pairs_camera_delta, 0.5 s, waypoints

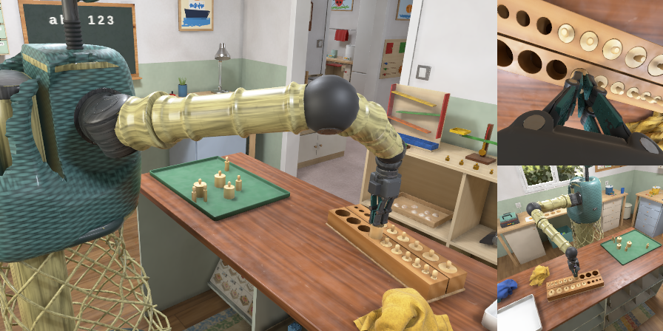R 409 167 1289, -4 93 36, 43 34 -84, 5. Base. Camera 727, 3 -93 -36

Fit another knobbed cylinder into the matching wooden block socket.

position x=-1 y=+11 z=+4 grip=-5 | base forward=+0 left=+0 turn_left=+0.0
